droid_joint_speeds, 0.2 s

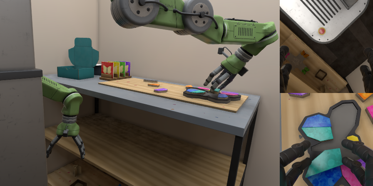R joints 33 20 56 17 83 -134 32, 552 -349 927, 9 57 -81, 98 -18 -2, 53, tips 18 -35 147, 18 35 147, -18 36 147, -18 -36 146. L joints -19 -42 32 68 161 78 131, 176 151 585, -14 0 -99, -70 71 10, 126, tips 18 74 147, 18 -74 147, -18 -74 147, -18 74 147. Torso joints 736. Base. Camera -280 -544 1058, 80 55 -22, 57 -82 5

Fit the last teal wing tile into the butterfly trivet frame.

[0.01, 0.07, -0.08, -0.07, 0.06, -0.09, -0.12, 0.58, 0.000, 0.000, 0.000, 0.000, 0.000, 0.000, 0.000, 0.000, 0.000, 0.000, 0.005, 0.000, 0.00, 0.00, 0.00, 0.00, 0.00, 0.00, 0.00, 0.00, 0.000, 0.000, 0.000, 0.000, 0.000, 0.000, 0.000, 0.000, 0.000, 0.000, 0.000, 0.000, 0.000, 0.000, 0.000, 0.00]
